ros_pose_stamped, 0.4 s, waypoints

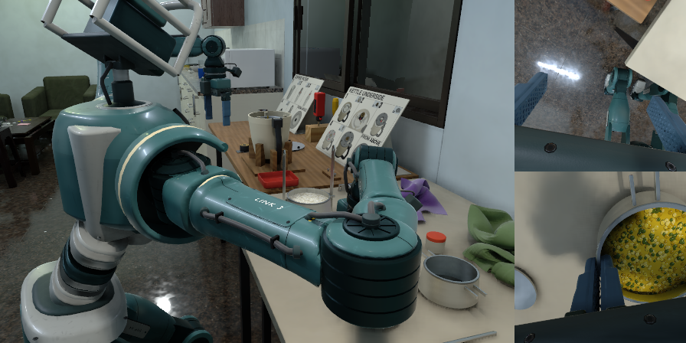R 341 -308 55, 2 12 -99, -18 -98 -12, 4. L 366 312 234, 0 0 -100, 0 -100 0, 110. Base. Camera -135 -745 455, 49 81 -32, 85 -52 -1
right_pose: {position: {x: 0.3410, y: -0.3084, z: 0.0545}, orientation: {x: -0.994, y: 0.090, z: -0.005, w: 0.060}}
right_gripper: {position: 0.0039}
left_pose: {position: {x: 0.3661, y: 0.3117, z: 0.2340}, orientation: {x: -1.000, y: -0.001, z: 0.000, w: 0.000}}
left_gripper: {position: 0.1100}
base: {forward: 0.0000, left: 0.0000, turn_left: 0.000}

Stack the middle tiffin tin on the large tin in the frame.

right_pose: {position: {x: 0.3410, y: -0.3083, z: 0.0605}, orientation: {x: -0.993, y: 0.096, z: -0.007, w: 0.062}}
right_gripper: {position: 0.0005}
base: {forward: -0.0005, left: 0.0002, turn_left: 0.000}
